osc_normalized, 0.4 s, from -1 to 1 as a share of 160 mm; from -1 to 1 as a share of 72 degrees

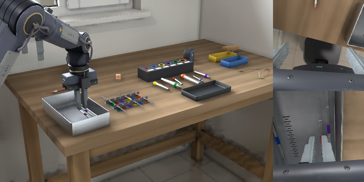R 481 -146 39, 0 0 -100, 99 -14 0, 11. L 437 88 185, 0 0 -100, 0 -100 0, 110. Camera -141 -1093 549, 63 68 -38, 73 -68 -1

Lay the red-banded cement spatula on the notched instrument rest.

[-0.003, -0.002, -0.118, -0.001, 0.002, 0.000, 0.80, 0.000, 0.000, 0.000, 0.000, 0.000, 0.000, -1.00]
